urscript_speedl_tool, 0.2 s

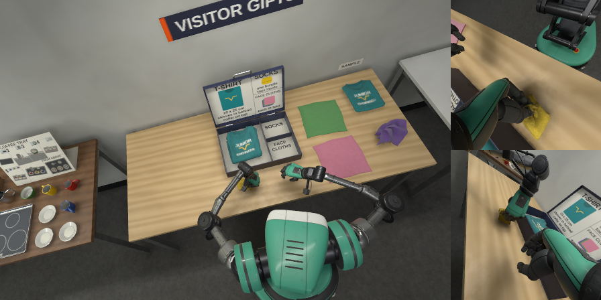R 128 1365 524, -18 98 10, -86 -20 47, 23, tips 15 28 124, 21 66 125, 4 66 126, -13 66 122, -28 68 109. L -98 1431 520, -48 87 9, -86 -49 15, 0, tips 15 -37 126, 23 -50 126, 4 -50 125, -13 -47 121, -28 -49 109. Base. Camera 2270, -14 87 47, 99 16 0

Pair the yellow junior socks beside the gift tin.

speedl(in_tool([0.000, 0.000, 0.000, 0.00, 0.00, 0.00]), a=5) # right
rq_move(194) # right
set_thumb([0.000, 0.000, 0.000]) # right
set_index([0.000, 0.000, 0.000]) # right
set_middle([0.000, 0.000, 0.000]) # right
set_ring([0.000, 0.000, 0.000]) # right
set_little([0.000, 0.000, 0.000]) # right
speedl(in_tool([0.000, -0.003, -0.003, 0.14, -0.03, -0.01]), a=5) # left
rq_move(255) # left
set_thumb([-0.004, 0.028, 0.015]) # left
set_index([0.007, -0.031, 0.012]) # left
set_middle([0.000, -0.013, 0.002]) # left
set_ring([0.000, -0.013, 0.003]) # left
set_little([-0.003, -0.009, 0.000]) # left
set_base([0.000, 0.000, 0.00])
